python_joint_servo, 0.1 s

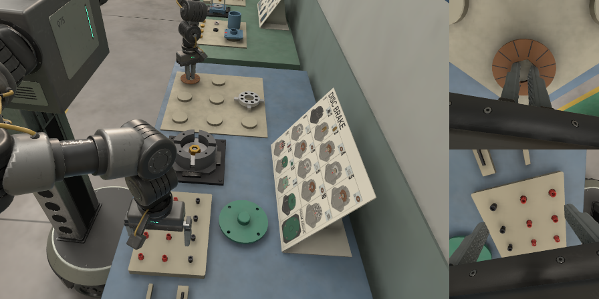R joints 112 60 -127 113 -70 3 47, 446 -435 116, 0 0 -100, -100 -5 0, 110. L joints 94 65 -123 122 -64 -13 91, 369 416 24, 0 0 -100, -80 -60 0, 13. Torso joints 787. Base. Camera 583 -790 769, -2 72 -70, 99 9 6
right.servo_j([1.959, 1.045, -2.212, 1.966, -1.219, 0.059, 0.821])
right.gripper.move(0.110)
left.servo_j([1.648, 1.129, -2.142, 2.138, -1.123, -0.232, 1.584])
left.gripper.move(0.013)
torso.move(0.787)
base.move(0.000, 0.000, 0.000)

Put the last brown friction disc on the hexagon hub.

left.servo_j([1.665, 1.134, -2.137, 2.149, -1.141, -0.220, 1.594])
left.gripper.move(0.016)
